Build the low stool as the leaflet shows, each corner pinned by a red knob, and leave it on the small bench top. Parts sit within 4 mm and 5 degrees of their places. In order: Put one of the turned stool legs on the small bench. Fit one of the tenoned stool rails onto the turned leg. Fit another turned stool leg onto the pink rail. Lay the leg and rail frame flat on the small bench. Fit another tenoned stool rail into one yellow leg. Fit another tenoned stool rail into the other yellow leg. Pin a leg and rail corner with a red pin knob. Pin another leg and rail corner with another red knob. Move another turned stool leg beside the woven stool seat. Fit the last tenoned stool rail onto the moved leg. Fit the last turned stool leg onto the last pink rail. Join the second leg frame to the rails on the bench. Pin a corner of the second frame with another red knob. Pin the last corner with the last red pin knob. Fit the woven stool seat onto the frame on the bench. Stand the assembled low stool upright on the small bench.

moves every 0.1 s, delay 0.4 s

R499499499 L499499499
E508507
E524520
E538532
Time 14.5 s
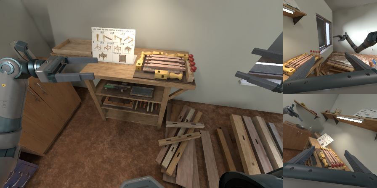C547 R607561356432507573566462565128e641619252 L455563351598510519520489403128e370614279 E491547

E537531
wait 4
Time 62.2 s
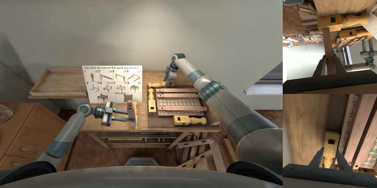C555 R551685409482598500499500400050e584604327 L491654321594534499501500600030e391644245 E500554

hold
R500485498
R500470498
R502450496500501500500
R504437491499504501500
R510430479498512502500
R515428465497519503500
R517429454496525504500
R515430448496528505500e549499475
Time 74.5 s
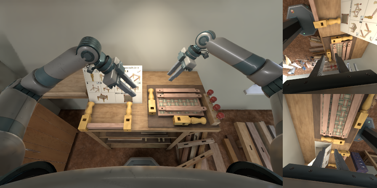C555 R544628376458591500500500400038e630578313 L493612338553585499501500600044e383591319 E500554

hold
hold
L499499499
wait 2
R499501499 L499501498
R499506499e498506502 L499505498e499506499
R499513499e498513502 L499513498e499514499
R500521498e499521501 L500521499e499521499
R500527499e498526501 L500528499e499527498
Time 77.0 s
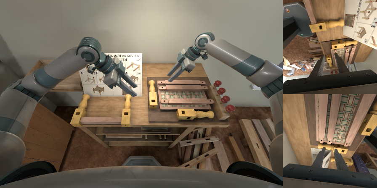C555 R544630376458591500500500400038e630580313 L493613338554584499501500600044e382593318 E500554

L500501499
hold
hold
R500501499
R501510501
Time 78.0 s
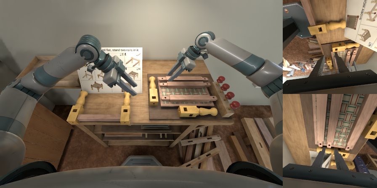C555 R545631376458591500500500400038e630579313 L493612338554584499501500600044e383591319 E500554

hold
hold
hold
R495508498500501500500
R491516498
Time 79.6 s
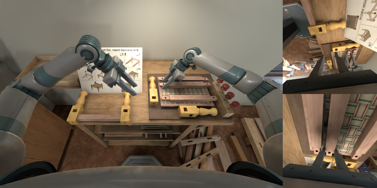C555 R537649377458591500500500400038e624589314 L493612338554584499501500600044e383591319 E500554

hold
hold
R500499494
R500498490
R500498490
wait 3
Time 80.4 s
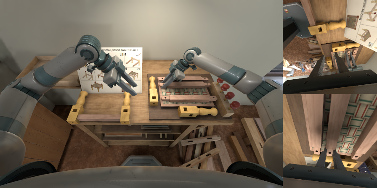C555 R537649376458591500500500400024e625589313 L493612338554584499501500600044e383591319 E500554

R499499499
hold
R499499499500500500518
hold
hold
R500499499
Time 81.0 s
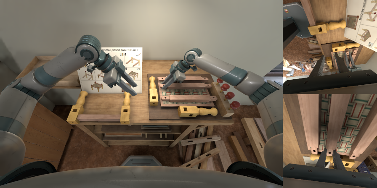C555 R538649374458591500500500400024e625589313 L493612338554584499501500600044e383591319 E500554

R503493499
R508483499
R517470499500500500508
R528459499e518476495
R543457499e526473488
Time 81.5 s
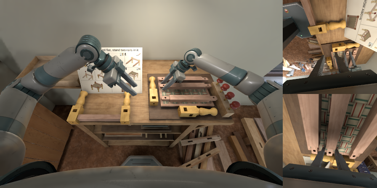C555 R538649374457591500500500400042e625589313 L493612338554584499501500600044e383591319 E500554

R558461499e531473481
R570472499
R577483499500500500500
R573495499
R564506498
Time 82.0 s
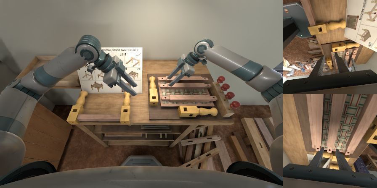C555 R551634374458591500500500400050e634579309 L493611338554584499501500600044e383591319 E500554

R545512498
R522515499
R505513499
hold
R498503499
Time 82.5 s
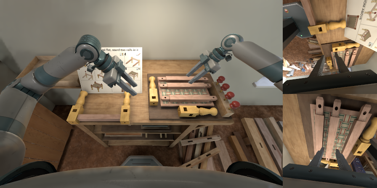C555 R580633374457590500500500400050e645575297 L493611338554584499501500600044e382591319 E500554

R499500499
hold
hold
R495507499
R491516499
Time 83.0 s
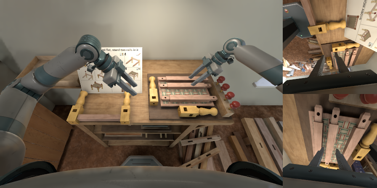C555 R581636374457590500500500400050e645576297 L493611338554584499501500600044e382591319 E500554

R487525499
R485528499
R486526499
R489521499e493508505
R493513499
hold
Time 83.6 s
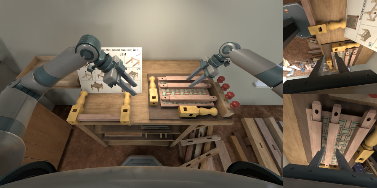C555 R577643374457591500500500400050e643580298 L493611338554584499501500600044e382591319 E500554

R498501499
R499499499501500499460
R499499499501500499460
R499499499500500500460
R499499499500500500500
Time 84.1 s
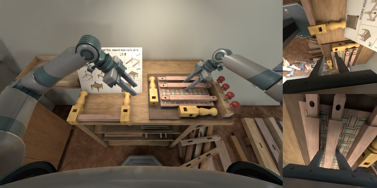C555 R575649374458591500500500400050e642582298 L493612338554584499501500600044e382591319 E500554

hold
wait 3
R499485499 L509501507500501499507
R499469498501499499500 L520504516499501499500
R495449495504497498500 L536509528498501498500
R491438490507492496500 L548513537
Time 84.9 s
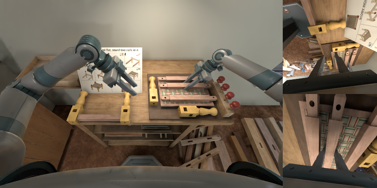C555 R574649374458591500500500400035e642582298 L493612338554584499501500600044e382591319 E500554

R490435481514485493500 L557517544
R495438473521479490500 L561518547
R519448469526476487500 L562519549501499500500
R545457468527476484500 L563519548501499501500
R561461468527478481500 L564520548
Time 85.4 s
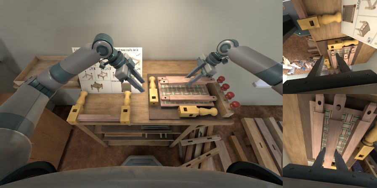C555 R572631372462592504508508401035e645575297 L508616350555583496503503600051e397593326 E500554

R565462468526480477500 L565520548
R560464468523483474500 L564520549
R552466469518486473500 L562521548503499500500
R539473474512491477500 L557521545
R527481480507494484500 L550523538504498500500
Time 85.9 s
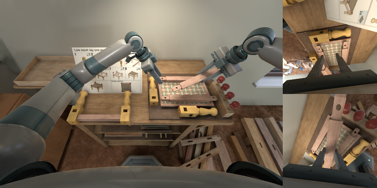C555 R589612359480593531544537418035e659562276 L535624371554584495503504600051e426592335 E500554

R514490488504497491500 L537521525
L524518514
L511511505
L504505501
L500500499501500499500
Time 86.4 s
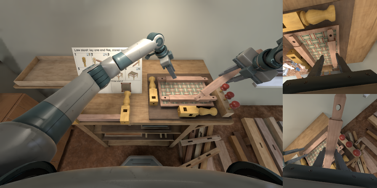C555 R605602349502588547566534433035e664554260 L559635388554584498502501600051e454588337 E500554

hold
hold
hold
L499499499
hold
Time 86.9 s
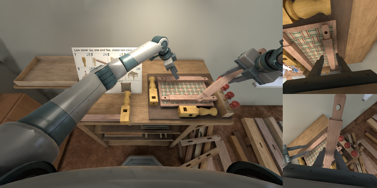C555 R605602349502588547566534433035e664554259 L561637389555584499502500600051e458589336 E500554

hold
R498497499
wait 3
L504506499
L510514499501499500500
L515522499
L516525499
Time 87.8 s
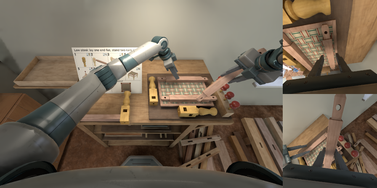C555 R605602349502588547566534433035e664554259 L561637390555584499502500600051e458589336 E500554

L515523498500500500500
L511519498
L507511498
L502505499
hold
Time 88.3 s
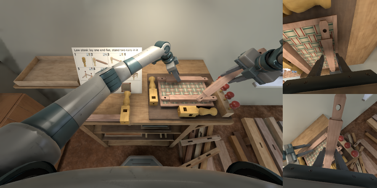C555 R605602349502588547566534433035e664554259 L566646390555584500501500600051e465591334 E500554

L499499499500500500460
L499499499500500500460
L499498498500500500465
hold
hold
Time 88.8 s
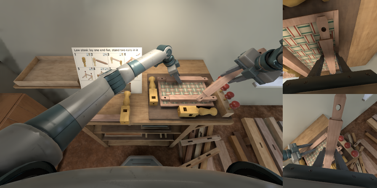C555 R605602349502588547566534433035e664554259 L569649390555584499501500600035e468591333 E500554

hold
hold
hold
L498497498
hold
hold
L499497499
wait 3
L498484498
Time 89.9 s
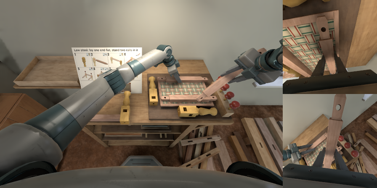C555 R605602349502588547566534433035e664554259 L568649389554584499501500600036e467591333 E500554

L497468498501500500500
L488450496502502501500e483481512
L476440492504504502500e469478516
L456440486507508503500e450481517
L440444481510511505500e438483515
L429449478511514506500e431484511
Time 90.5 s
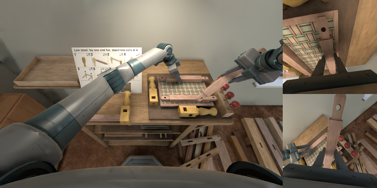C555 R605602349502588547566534433035e664554259 L568643389554584500501499600036e465588335 E500554

R497498500500500499500 L425452477512515506500e431484507
R489498506499498499500 L423455478512515506500e431481504
R477497514497496498500e490509538 L422457478512516506500
R459496526495493497500e480514564 L419461481512517505500
R445494535494492496500e467516585 L417464483512518504500
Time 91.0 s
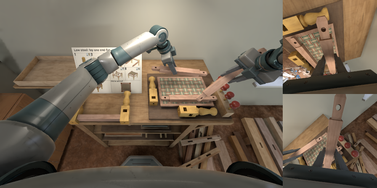C555 R605602349502588547566534433035e664554259 L545618383548587505517485597036e439581341 E500554

R432491536494491494500e457513594 L414471487513519503500
R425487532497490492500 L412477491514520502500
R421481522501491490500 L411483495516520503500
R419478512506491488500e437481580 L410487499519520504500
R418477507510491486500e433459574 L409489501523519506500
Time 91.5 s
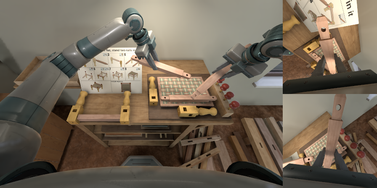C555 R592601359501591541572528437035e655559286 L515603376544589510538471588036e409574338 E500554

R417478505513490485500e429440566 L409488503526517509500
R416483506515488485500e423432558 L408486503529515512500
R416488508516487486500e416435550 L409483502530513515500
R417495509517484487500e412451542 L409482500530511518500
R417502507519483488500e410470537 L409481498529510521500
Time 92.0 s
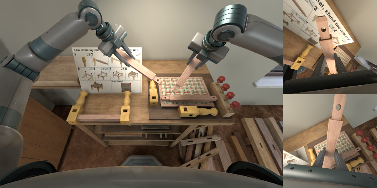C555 R559594367511588546584517448035e629549319 L479597376543588522562454563036e377571322 E500554

R417510500521481489500e407481531 L409481497529509523500
R418516493523479490500e401485524 L410482496528509525500
R426520485523480491500e402492517 L410484494527508527500
R437521480521482492500e410504511 L410484493525508529500
R454518481516486494500e431512506 L415486492522508529500
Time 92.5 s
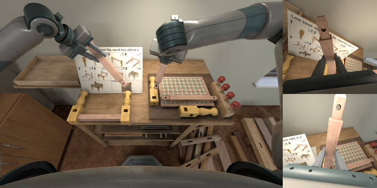C555 R525592371516571569595509470035e593529338 L441591377529580552583452528036e352565296 E500554

R470513485511491496500e453513503 L424488493519507528500
R486507491506495498500 L443490494515505522500
L462493496510503515500
L480495497505502508500
L491497498
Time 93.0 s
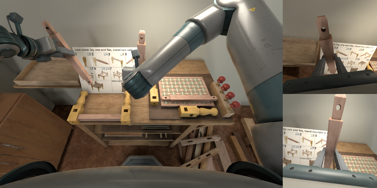C555 R497600366502544590600501497035e559530343 L401585376507561579599486502036e337556263 E500554

R500498499
hold
hold
hold
hold
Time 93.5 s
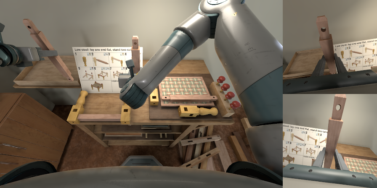C555 R495601365501542591600500499035e556531343 L390583375502555584600499499036e335552253 E500554

hold
R503499499 L503499499501500500500
R504499498 L504499499
R504499498 L504499499
hold
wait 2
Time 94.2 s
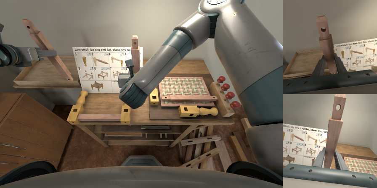C555 R495601365501542591600500499035e556531343 L390583375501554584600499499036e335552253 E500554

hold
R501495499e500497500 L501495499e500498502
R501490499e500491500 L501489499e500492502
R501482499e500484500 L501481499e500485502
R501474498e501477500 L502473498e500479502
R501468498e501472500 L502468498e500476502
R501468498e501471500 L502467498e500474502
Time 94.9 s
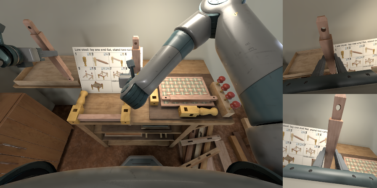C555 R495601365501542591600500499035e557530343 L391584375502554584600499499036e335552254 E500554

R502470499e500472500 L501469498e500473502
R502471499e500472500 L501469499e500472502
R501471499e499472500 L501470499e500472502
R501471498e499473500 L501471499e500473502
R501471498e499473500 L501470498e500474502
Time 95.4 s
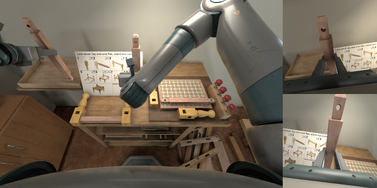C555 R495600365501542591600500499035e557528343 L391582375501554584600499499036e335551254 E500554

R501472498e500474500 L501472498e500474502
R501474499e500475500 L501473498e500475502
R501475499e500476500 L502474498e500477502
R502476499e500477500 L502475499e500478502
R502476498e500478500 L502476499e500478502
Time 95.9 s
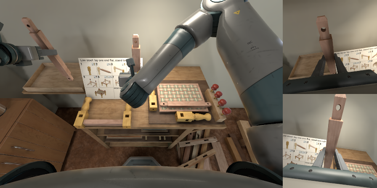C555 R495600365501542591600500499035e557528343 L391582375501554584600499499036e335551254 E500554

R502479498e499480501 L501478499e500478502
R501484498e498485501 L501484498e500481501
Re498492501
hold
R501498499
